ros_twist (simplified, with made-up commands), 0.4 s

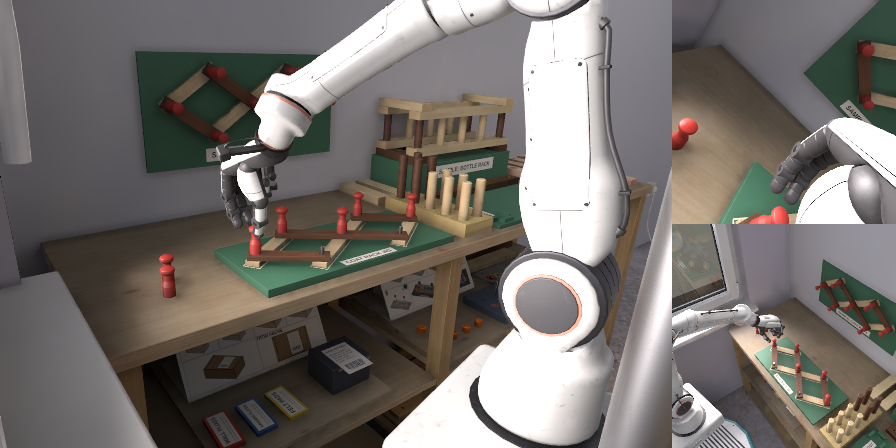R 644 -22 107, 6 -16 -99, 97 -21 9, 35, tips 21 39 176, 34 96 178, 9 94 178, -14 57 90, -31 56 81. Base. Camera -72 601 444, 59 -74 -34, -77 -63 3

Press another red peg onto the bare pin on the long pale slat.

twist: {linear: {x: 0.068, y: 0.118, z: 0.040}, angular: {x: 0.04, y: 0.00, z: 0.54}}
gripper: {position: 0.034}
thumb: {thumb_x: 0.000, thumb_y: 0.000, thumb_z: 0.000}
index: {index_x: 0.000, index_y: 0.000, index_z: 0.000}
middle: {middle_x: 0.000, middle_y: 0.000, middle_z: 0.000}
ring: {ring_x: 0.000, ring_y: 0.000, ring_z: 0.009}
little: {little_x: 0.003, little_y: -0.001, little_z: 0.007}
cmd_vel: {linear: {x: 0.000, y: 0.000}, angular: {z: 0.000}}
